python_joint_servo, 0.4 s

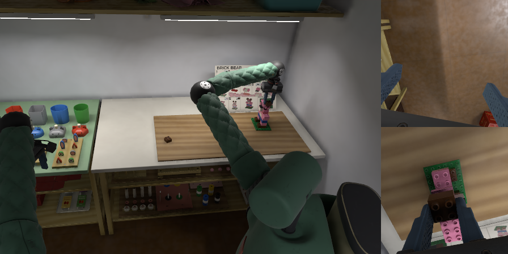R joints 113 46 72 90 -106 -91 -64, 50 -1019 192, 0 0 -100, 96 27 1, 30. L joints 113 15 -93 71 110 -99 57, 865 -52 326, 0 0 -100, 0 100 0, 110. Torso joints 452. Base. Camera 269 563 1071, 12 -81 -58, -98 -18 6
right.servo_j([1.981, 0.798, 1.263, 1.570, -1.842, -1.584, -1.114])
right.gripper.move(0.030)
left.servo_j([1.969, 0.265, -1.626, 1.247, 1.918, -1.732, 1.000])
left.gripper.move(0.110)
torso.move(0.452)
base.move(0.000, 0.000, 0.000)

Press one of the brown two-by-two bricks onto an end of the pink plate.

right.servo_j([1.977, 0.798, 1.269, 1.573, -1.840, -1.580, -1.115])
right.gripper.move(0.021)
base.move(0.000, 0.000, -0.001)
